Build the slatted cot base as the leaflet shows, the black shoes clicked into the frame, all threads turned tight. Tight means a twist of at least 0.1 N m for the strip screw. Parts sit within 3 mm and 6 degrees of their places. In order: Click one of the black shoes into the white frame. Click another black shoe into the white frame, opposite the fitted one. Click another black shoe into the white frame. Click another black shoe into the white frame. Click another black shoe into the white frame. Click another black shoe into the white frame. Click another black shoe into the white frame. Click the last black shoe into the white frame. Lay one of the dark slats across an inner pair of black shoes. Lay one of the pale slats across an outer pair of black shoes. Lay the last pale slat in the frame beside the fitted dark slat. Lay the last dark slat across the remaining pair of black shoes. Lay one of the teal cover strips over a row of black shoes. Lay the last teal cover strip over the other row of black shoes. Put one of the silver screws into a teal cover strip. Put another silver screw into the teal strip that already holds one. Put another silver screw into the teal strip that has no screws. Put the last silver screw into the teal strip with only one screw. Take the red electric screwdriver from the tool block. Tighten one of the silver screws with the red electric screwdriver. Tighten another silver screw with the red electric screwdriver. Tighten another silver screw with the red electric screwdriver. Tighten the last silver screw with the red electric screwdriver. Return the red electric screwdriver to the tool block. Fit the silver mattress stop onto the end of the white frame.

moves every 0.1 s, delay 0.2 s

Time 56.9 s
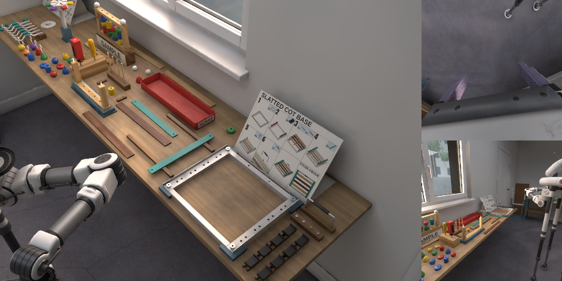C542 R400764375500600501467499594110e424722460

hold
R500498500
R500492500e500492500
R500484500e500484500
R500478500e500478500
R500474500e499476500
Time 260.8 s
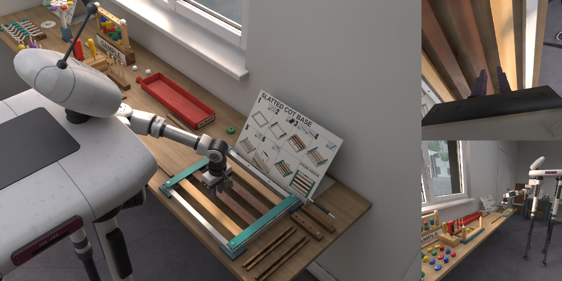C542 R507809510499600500426500433022e419729529

R557500478
R557500479
R557500479
R556500478499500499500e555507486
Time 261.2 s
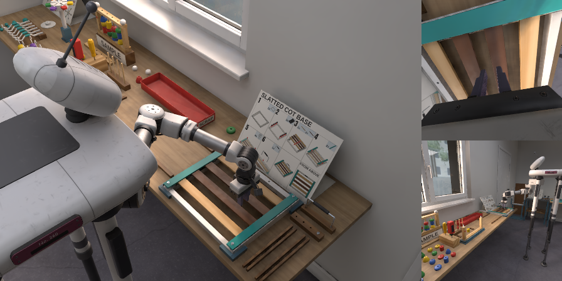C542 R532809501499600500426500433022e446732531

R556501478e553508482
R557501479e552506478
R557502480e553504473
R557504480e551504469
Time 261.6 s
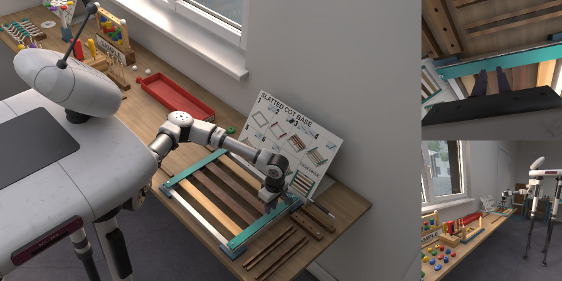C542 R557810492499600499426499433022e471735525

R556504479
R552504481
R545504484
R533503489
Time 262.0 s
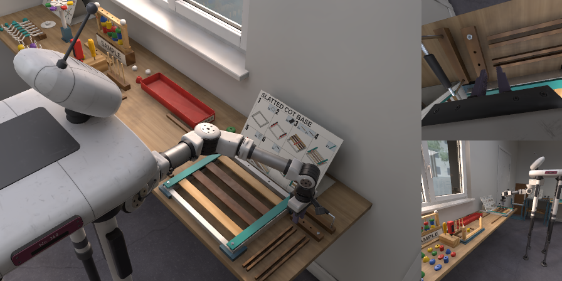C542 R581811483499600500426499433022e495736511

R522503494
R511502499
hold
hold
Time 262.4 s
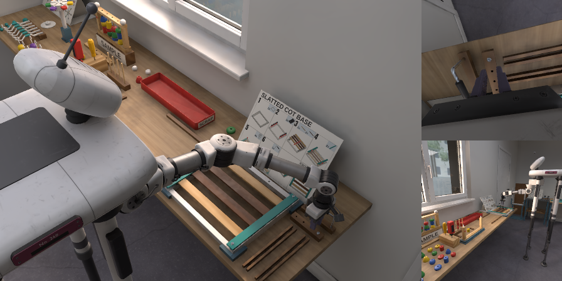C542 R594813478499600500426499433022e508737498

hold
R500500500
hold
R502504498
R506511493
R507517491
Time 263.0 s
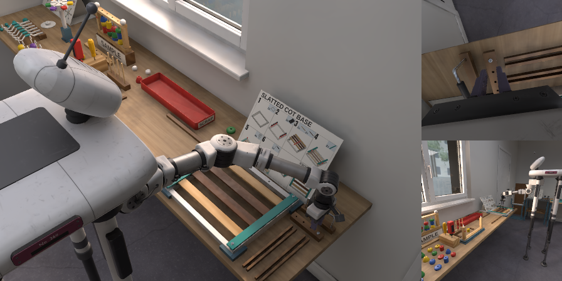C542 R594813478500600500426500433022e508737498

R505518493
R502513497
hold
hold
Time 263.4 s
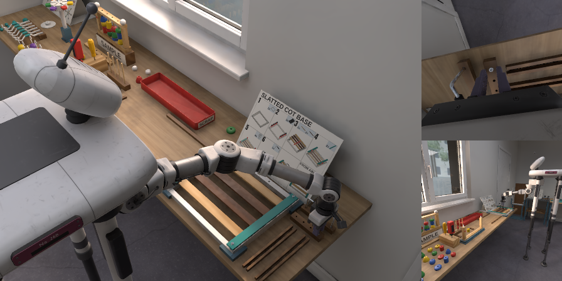C542 R596819475499600500426499433022e511740493

R500500500500500499478
hold
hold
hold
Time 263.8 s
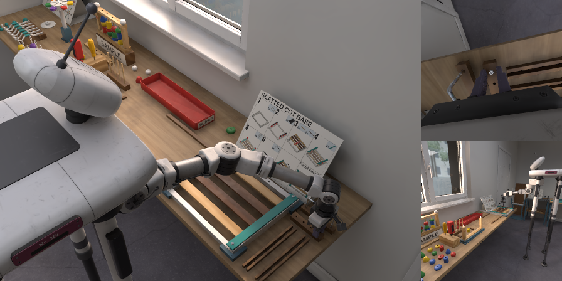C542 R597821475500600500426500433022e511741493

hold
hold
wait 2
R500489500
R498479503
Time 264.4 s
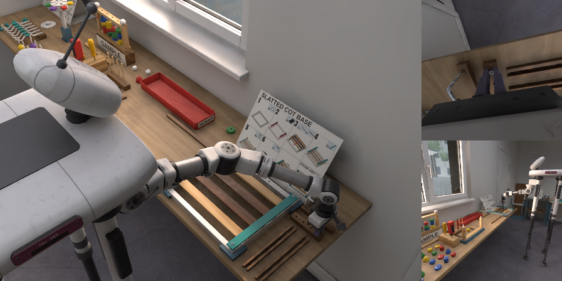C542 R597821475500600500426500433010e510741493

R490478513
R482484524
R475488534
R471488539
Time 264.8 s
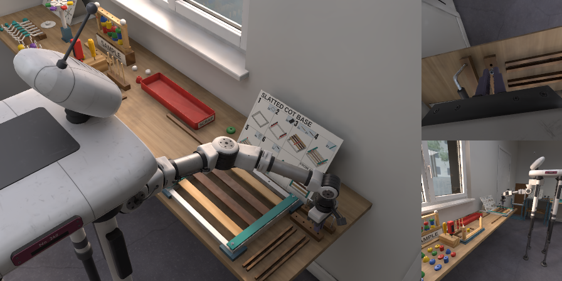C542 R595814477501600500426501433010e508737497

R467488543500500501500
R465490546
R464493548e461498528
R464495549
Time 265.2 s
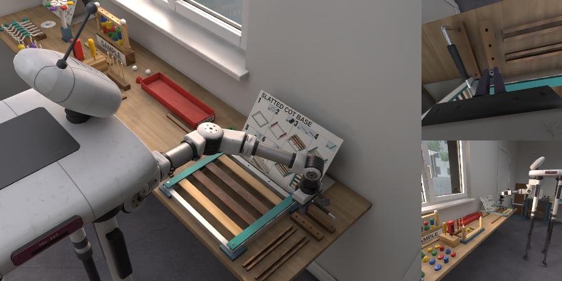C542 R580808496500600500426500433010e491733515

R464498549
R464499549
R465499548
R465499548
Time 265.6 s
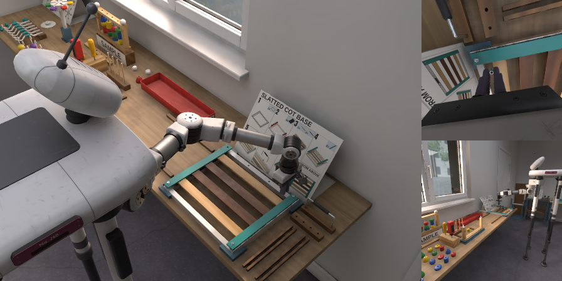C542 R565806517500600500426500433010e473733524

R464500548
R464500549
R464500549
R465500549
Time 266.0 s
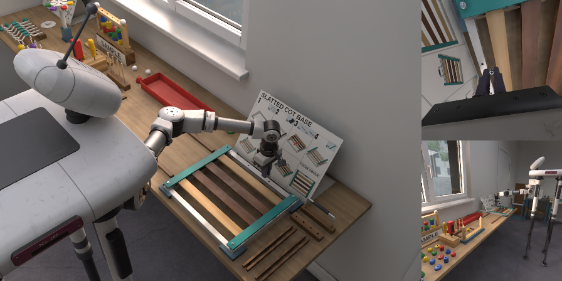C542 R551806535500600499426500433010e462732528

R465500549501500501500
R465501549e480503502
R464502548
R465504547
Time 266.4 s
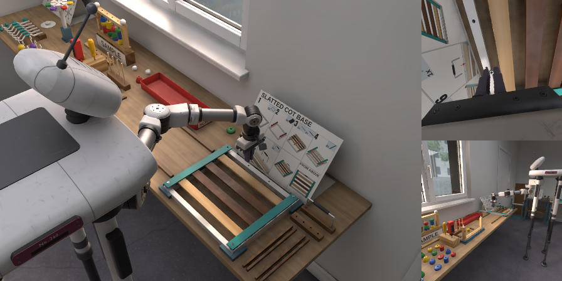C542 R535806557500600500426500433010e450731531

R468506544
R473508537
R480508527
R487506518
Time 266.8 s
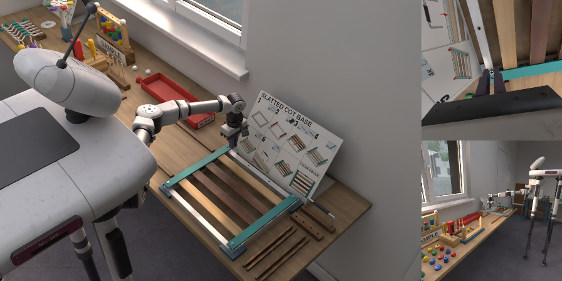C542 R520808577500600500426499433010e444732531

R494503509
hold
hold
R503502497
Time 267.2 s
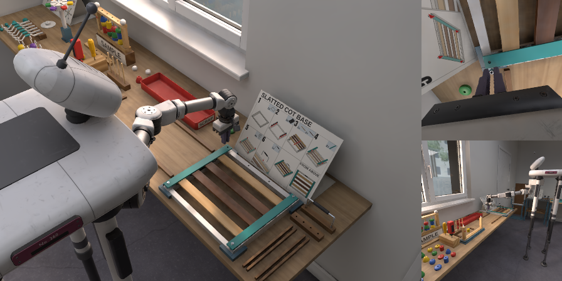C542 R513810585499600500426500433010e444734531

R506503495
R506504494
R505503495
R503504497500500499500
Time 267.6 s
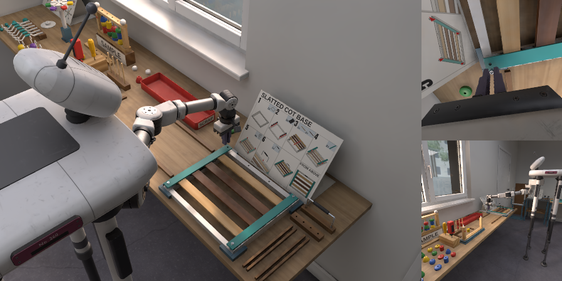C542 R515811584499600500426500433010e445734531

R501505499
R499506501
R499505501
R500504500
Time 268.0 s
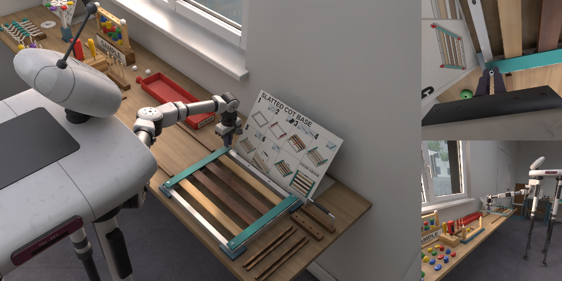C542 R516813583500600500426500433010e445735531

R500503500
R500502500
hold
R500500498
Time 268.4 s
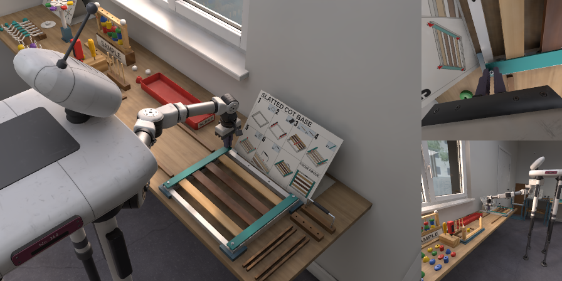C542 R516815583501600500426501433010e445736530

R501500497
hold
R501499496
hold
hold
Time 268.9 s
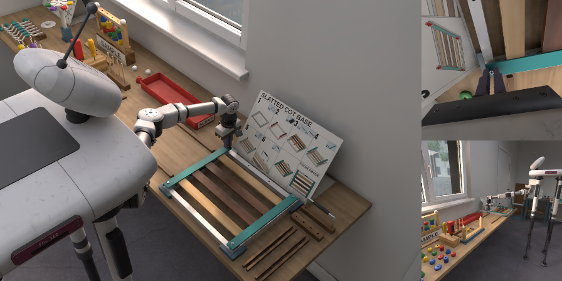C542 R516815583500600501426501433010e445736530

R500500498
R500500500499500500512
hold
hold
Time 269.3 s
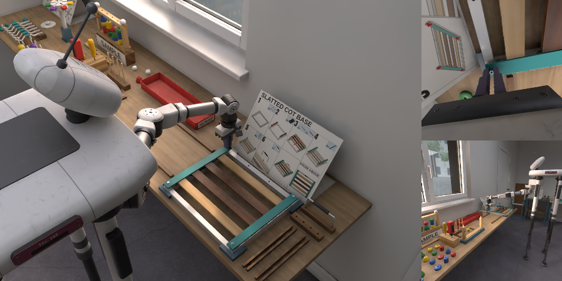C542 R516815583500600501426501433010e445736530

hold
hold
hold
R499498500
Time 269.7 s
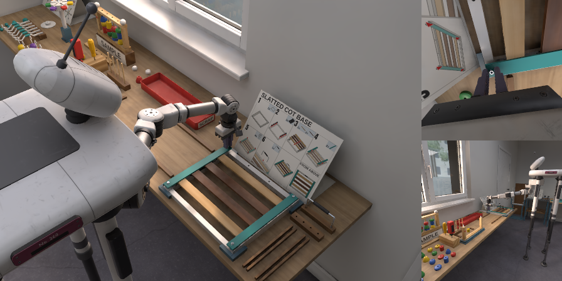C542 R516815583500600500426500433021e446736530

R496490501500499500500
R491482503500497500500
R478477507499491500500
R465475511499485501538
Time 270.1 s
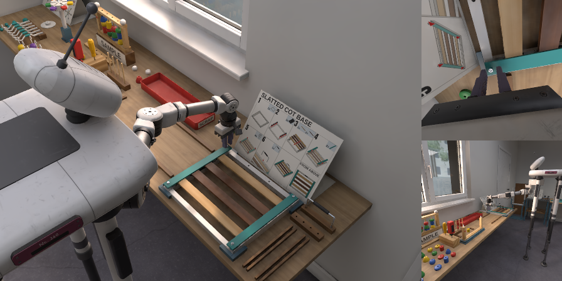C542 R514811584500600500427500431022e443734531

R455473512499481501500
R452471512500480500500
R451471512500480500500
R451471512499480500500
